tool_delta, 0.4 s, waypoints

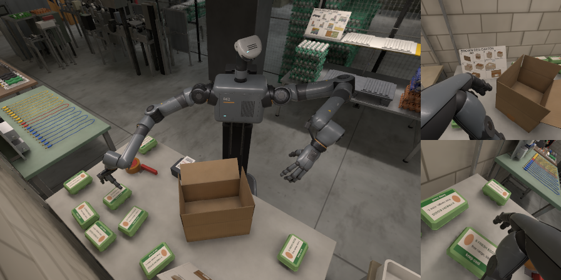R -584 1002 722, 16 96 -22, -83 25 49, 96, tips 17 -30 113, 31 122 113, 6 124 114, -20 123 111. L 316 746 623, -43 84 34, 43 -13 89, 96, tips 17 13 122, 29 -105 124, 6 -107 125, -18 -107 121. Base. Camera 1154, -2 68 73, 100 4 0

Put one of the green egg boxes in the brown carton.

R487533588498501505500t500499500i500500500m500500500r500501500 Lt500500501i501498500m500500500r500500500 B500500500
